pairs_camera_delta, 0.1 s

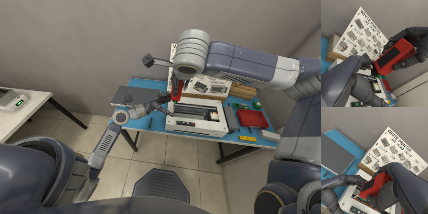R 64 -76 460, -1 61 80, 14 -79 60, 36, tips 14 20 124, 21 71 125, 3 72 126, -13 70 121, -28 67 109. L 59 -13 499, 98 20 -7, -20 78 -59, 96, tips 15 12 123, 21 -109 123, 4 -106 125, -12 -107 122, -28 -104 102. Base. Camera 1428, 0 -60 -80

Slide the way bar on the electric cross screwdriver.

R: position x=+0 y=-1 z=+0 rotation rx=+0.2 ry=+0.1 rz=+0.0 grip=-15 thumb thumb_x=+2 thumb_y=+28 thumb_z=-8 index index_x=+0 index_y=-15 index_z=-4 middle middle_x=+1 middle_y=-9 middle_z=-3 ring ring_x=+0 ring_y=-4 ring_z=-1 little little_x=+0 little_y=+0 little_z=+0 | L: position x=+0 y=+4 z=-4 rotation rx=+0.0 ry=+0.1 rz=+0.2 thumb thumb_x=+0 thumb_y=+0 thumb_z=+1 index index_x=+1 index_y=+4 index_z=+2 middle middle_x=+0 middle_y=+0 middle_z=+0 ring ring_x=+0 ring_y=+0 ring_z=+0 little little_x=+0 little_y=+0 little_z=+0 | base forward=+0 left=+0 turn_left=+0.0
